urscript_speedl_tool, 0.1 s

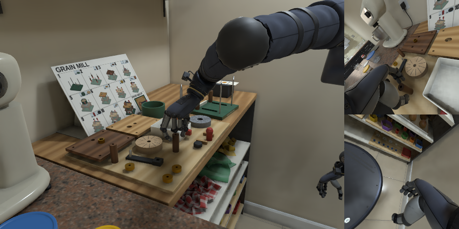R 780 820 1004, 24 93 -28, -60 37 70, 60, tips 15 9 125, 21 84 126, 4 85 125, -12 85 122, -28 87 109. L 7 339 718, -4 100 -2, 86 5 51, 36, tips 15 -21 124, 24 -72 125, 7 -72 125, -10 -41 66, -22 -39 60. Camera 1308, 0 35 94, 100 1 0

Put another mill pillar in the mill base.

speedl(in_tool([0.000, 0.000, 0.000, 0.00, 0.00, 0.00]), a=5) # right
rq_move(95) # right
set_thumb([0.000, 0.000, 0.000]) # right
set_index([0.000, 0.000, 0.000]) # right
set_middle([0.000, 0.000, 0.000]) # right
set_ring([0.000, 0.000, 0.000]) # right
set_little([0.000, 0.000, 0.000]) # right
speedl(in_tool([0.003, 0.000, 0.032, 0.00, 0.00, 0.00]), a=5) # left
rq_move(160) # left
set_thumb([0.000, 0.000, 0.000]) # left
set_index([0.000, 0.000, 0.000]) # left
set_middle([0.000, 0.000, 0.000]) # left
set_ring([0.000, 0.000, 0.000]) # left
set_little([0.000, 0.000, 0.000]) # left
